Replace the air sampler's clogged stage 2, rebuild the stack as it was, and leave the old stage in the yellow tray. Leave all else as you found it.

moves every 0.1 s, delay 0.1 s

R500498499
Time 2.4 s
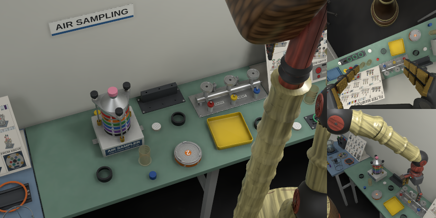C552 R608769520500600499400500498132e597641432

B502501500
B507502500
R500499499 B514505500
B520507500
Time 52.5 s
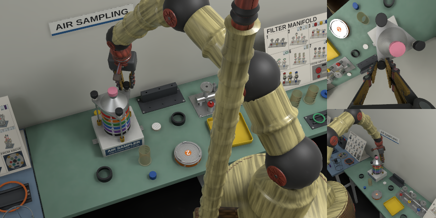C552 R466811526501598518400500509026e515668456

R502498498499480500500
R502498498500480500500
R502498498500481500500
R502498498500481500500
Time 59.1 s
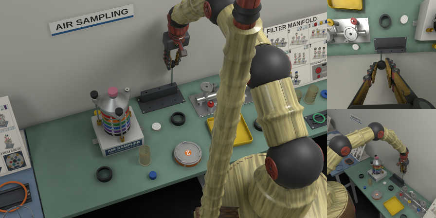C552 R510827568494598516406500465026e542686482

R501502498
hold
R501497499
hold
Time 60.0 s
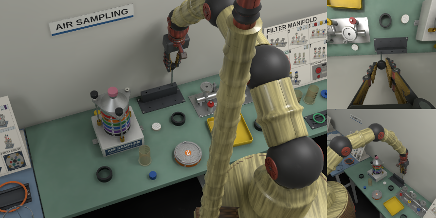C552 R510828568494598517406500465031e542688482

hold
hold
hold
hold
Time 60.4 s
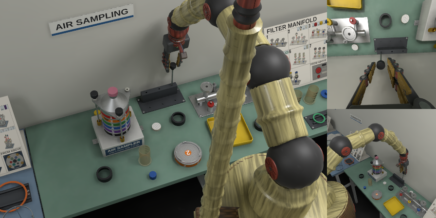C552 R510828568494598517406500465040e542688482

hold
R501488498
R501477498500500500503
R500462498
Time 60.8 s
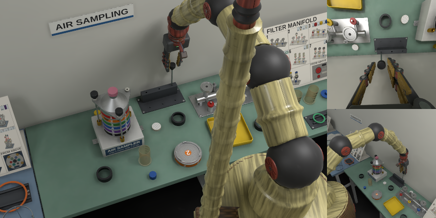C552 R510826568494598517406500465040e542688482

R497454495499502500500
R489450490499505500500
R480454484498508500500
R471465477497511500500
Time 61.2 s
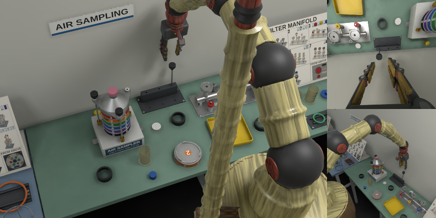C552 R507808565494598516405500469043e542675477

R464473473497513499500
R460481469497515499500
R459483469497516500500
R460485468496516500500
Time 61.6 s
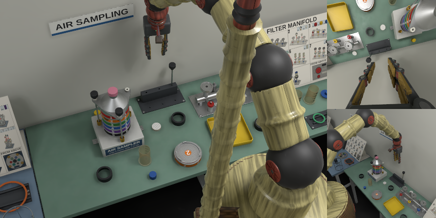C552 R492798555498599514401500489043e535667469

R460485469496516500500
R459484469497516501500
R459484469497516501500
R459485468497516501500
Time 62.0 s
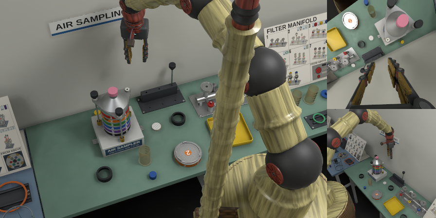C552 R474792542501600509401500512043e525665463

R459485468496516501500
R460486468496515501500
R459485469497515502500
R459488469497516502500
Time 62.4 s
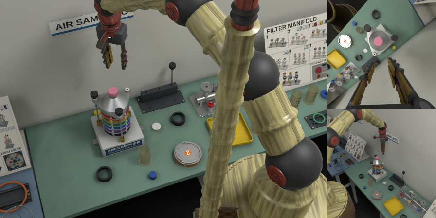C552 R456787529502600505406500534043e517664457

R461493469497516502500
R467507473497513502500
R474521479498510502500
R485536488499506501500
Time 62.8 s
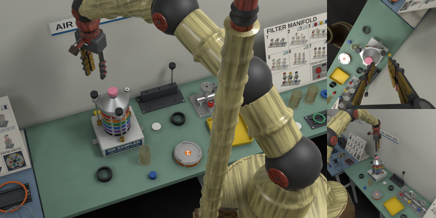C552 R441787517501600501415500553043e509666452

R493544494499503501500
R499543498500501501500
R502536498
R503524498
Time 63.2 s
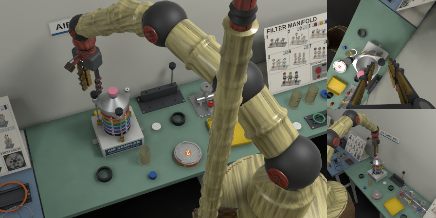C552 R437805515500600500418500557043e504677454

R502514498
R501505499
hold
Re494507506
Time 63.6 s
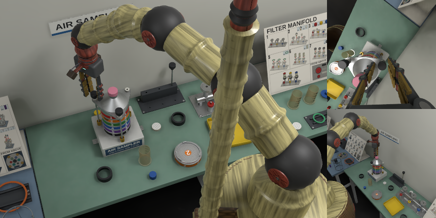C552 R437811515500600500418500557043e502682455

hold
hold
R502498498500500500476
hold
hold
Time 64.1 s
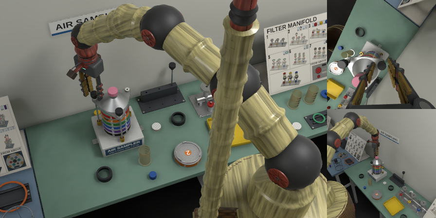C552 R437811515500600500418500557043e502681455

hold
hold
hold
hold
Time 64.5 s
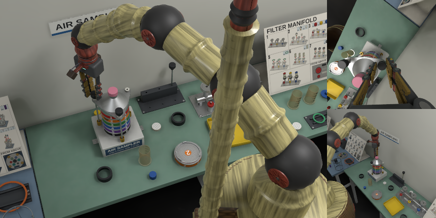C552 R437811515500600500418499557028e502681455

hold
hold
hold
R503498498500497500490
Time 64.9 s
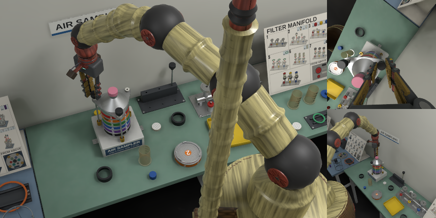C552 R437811515500600500418499557026e502681455

R502498498500478500500
R502498498500458500500
R502498498500447499500
R502498498501444499500
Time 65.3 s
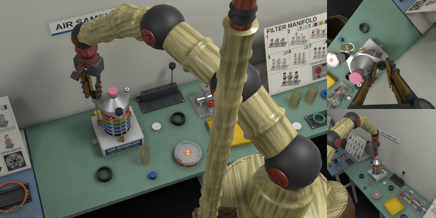C552 R437811515499600500405499531026e502681455

R502498498501444500500
R501498498500445500500
R501498498500445499500
R501498498500445499500
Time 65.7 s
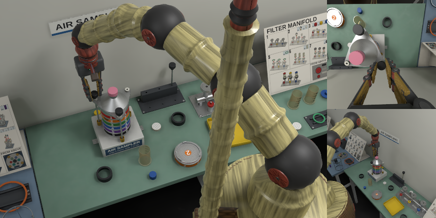C552 R437811515499600500411500454026e502681455

R501498498501445500500
R501498498501446500500
R500497498501446500500
R500497497501445499500
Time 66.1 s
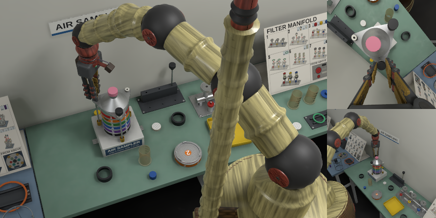C552 R438811516499600500470500405026e503681455

R500497497501445499500
R500497497501445500500
R500497496501445501500
R501497496501445501500
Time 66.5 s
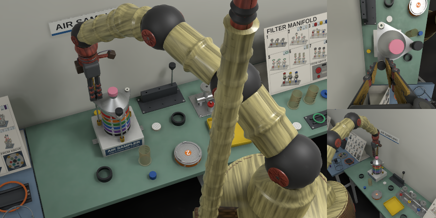C552 R438811516500600500547500412026e502682455

R501497496501445500500
R501497496500445500500
R501497495500445500500
R501497495500445500500
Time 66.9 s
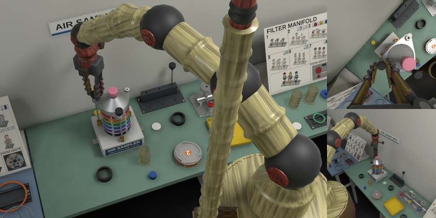C552 R437811516500600500596500471026e502681455

R502497495500445500500
R502497495499449500510
R502497496499467500508
hold
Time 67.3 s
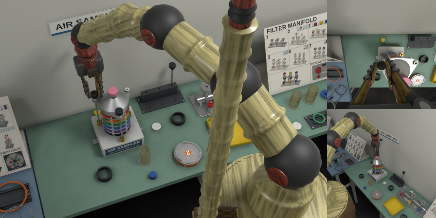C552 R437811516500600501589500546026e502681455

hold
hold
R501498500500500500500
hold
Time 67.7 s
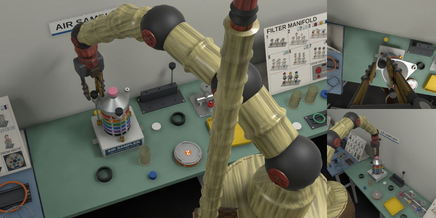C552 R437811515500600500583500556034e502681455

hold
hold
R501497498
hold
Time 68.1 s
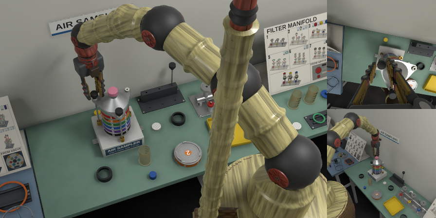C552 R437811515500600500583500556034e502682455

hold
hold
R501498499500523500500
R501498499500546500500
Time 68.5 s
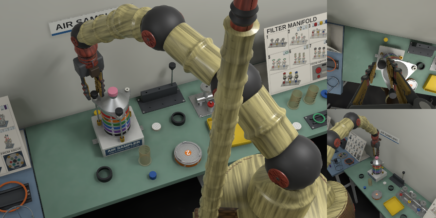C552 R437811515500600500583500556034e502682455

R501498499500557500500
R502498498500558501500
R502498498500558501500
R502497499500558500500
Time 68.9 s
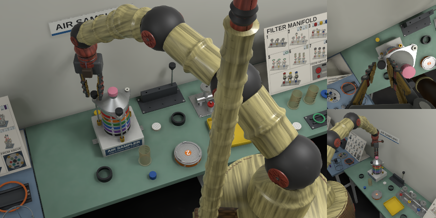C552 R437811515500600500599500486034e502682455

R501497500499558500500
R501498499499558500500
R501499499500558500500
R501498499500558500500
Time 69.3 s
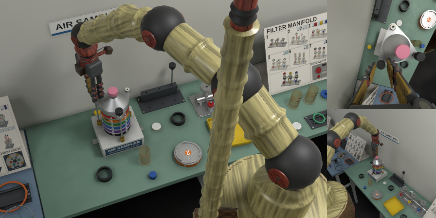C552 R437811515500600500556500417034e502682455

R501497498500558500500
R502497498500558500500
R502498498500557500500
R501498499500557501500
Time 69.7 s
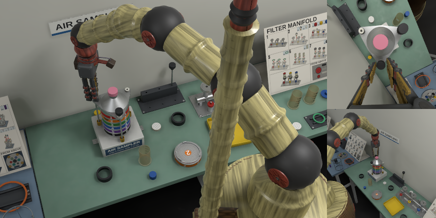C552 R437811515500600500476500403034e502682455

R501498499500558501500
R502498499500558500500
R502498499499558500500
R501498499499558501500
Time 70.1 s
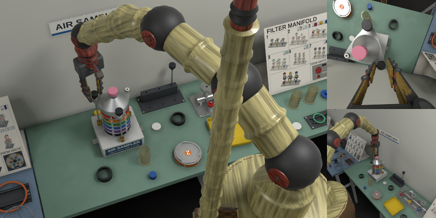C552 R437811515500600500412500452034e502682455

R501498499500558501500
R501498499500558500500
R501498498500558500500
R501498498500558500500
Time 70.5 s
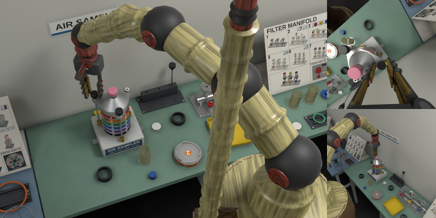C552 R437811516500600500406500533034e502682455

R501497498500558500500
R502497499499557501500
R502498499500557501500
R502498499500558500500
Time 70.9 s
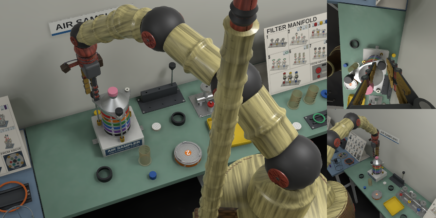C552 R437811515500600500461500592034e502682455

R501498498500558500500
R501498499500554500500
R501498499500535500500
hold
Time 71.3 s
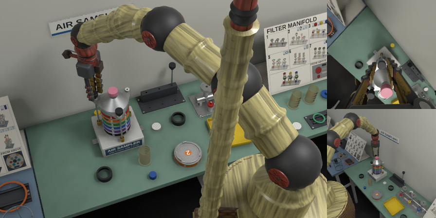C552 R437811515500600500540500592034e502682455

hold
R501498499500500501484
hold
R502498498500500500500
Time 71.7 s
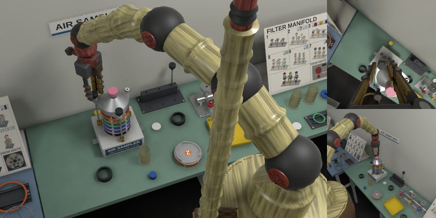C552 R437811516500600500551500586034e502682455

hold
hold
hold
hold
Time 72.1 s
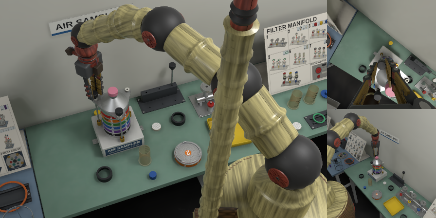C552 R437811516500600500551500586027e502682455

hold
R501497498500496500490
R501497498500477500500
R501497498500456500500
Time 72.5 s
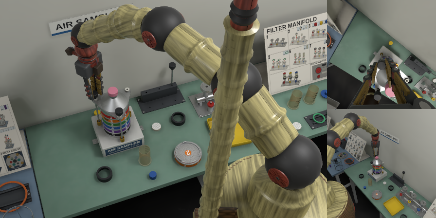C552 R437811516500600500549500587026e502682455

R501497498501444500500
R501497498501441500500
R500497498501441500500
R500497498501441500500
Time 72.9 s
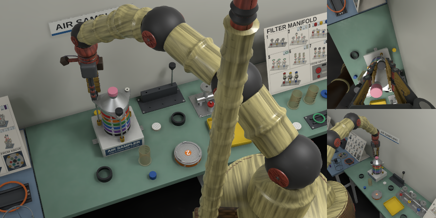C552 R437811516500600500481500598026e502682455

R500497498501442500500
R500497498500442501500
R500497498500441501500
R501497498500441500500
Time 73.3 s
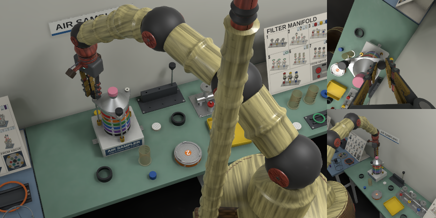C552 R437811516500600500415500552026e502682455

R501497498500441500500
R501497497500441501500
R501497497500441500500
R501497497500442500500
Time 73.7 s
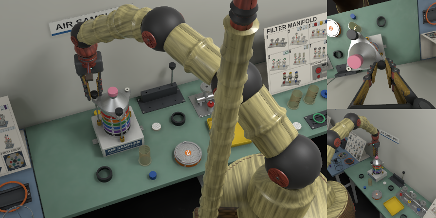C552 R437811516500600500408500461026e503682455

R501497497500442500500
R501497497500441500500
R501497497500441500500
R501497497500441500500
